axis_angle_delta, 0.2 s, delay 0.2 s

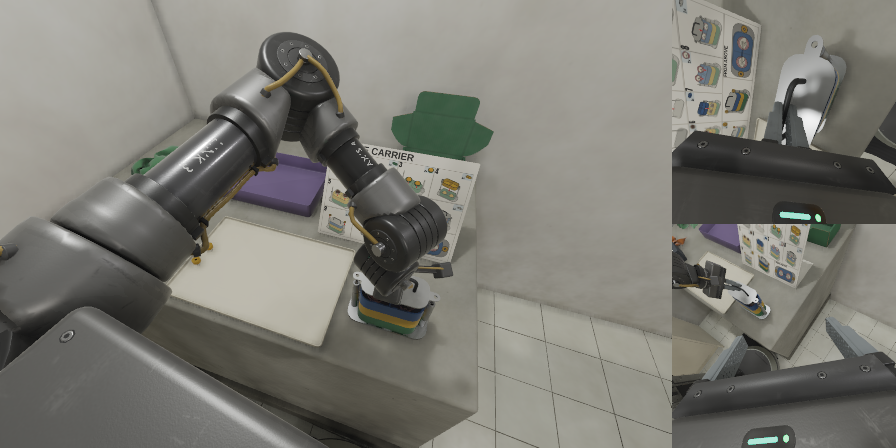R 432 -315 426, 45 55 -71, 77 -63 0, 110. L 489 58 183, 52 -7 -85, -85 -10 -51, 7. Base. Camera 122 32 709, 62 29 -73, 43 -90 0

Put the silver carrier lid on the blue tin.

right position: 0.1 0.2 0.0; rotation: -0.93 0.37 0.02 0.1
left position: 0.1 0.1 -1.1; rotation: -0.85 0.47 -0.24 0.1; gripper: 0.0
base: 0.0 0.0 0.0
